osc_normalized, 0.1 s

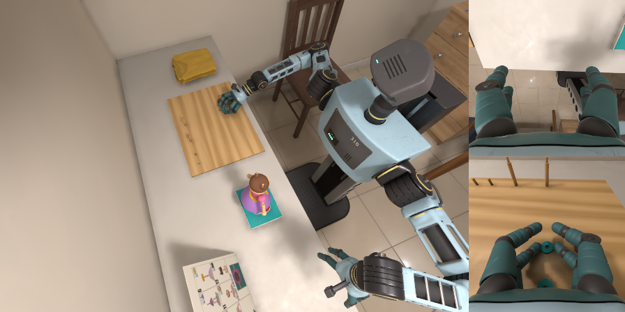R 413 -469 36, 88 2 -47, 2 -100 0, 13, tips 19 -14 130, 19 15 130, -19 17 130, -19 -17 131. L 377 361 211, 0 0 -100, 0 -100 0, 112, tips 19 66 131, 19 -66 131, -19 -66 131, -19 66 131. Base. Camera 635 244 945, -16 -43 -89, -92 39 -2

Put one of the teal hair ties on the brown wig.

[0.007, 0.024, 0.092, 0.001, 0.001, 0.028, 0.72, 0.000, -0.007, 0.003, 0.000, 0.003, 0.007, 0.000, 0.008, 0.011, 0.000, -0.008, 0.003, 0.000, 0.000, 0.000, 0.000, 0.000, 0.000, -1.00, 0.000, 0.000, 0.000, 0.000, 0.000, 0.000, 0.000, 0.000, 0.000, 0.000, 0.000, 0.000, 0.000, 0.000, 0.000]
